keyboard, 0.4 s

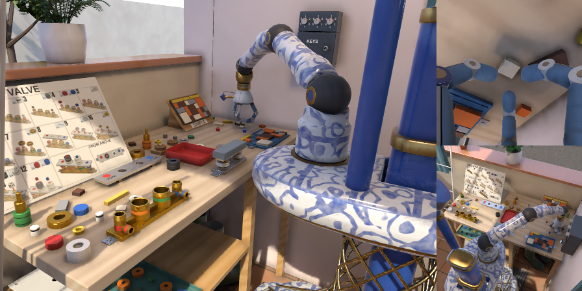R 120 383 1453, 1 100 0, 47 -1 88, 33, tips 0 -24 133, 21 12 133, -21 12 133. Base. Camera 1193, 1 32 95, 100 -3 0

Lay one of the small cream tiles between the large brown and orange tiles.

> a1 f20 q1 x1
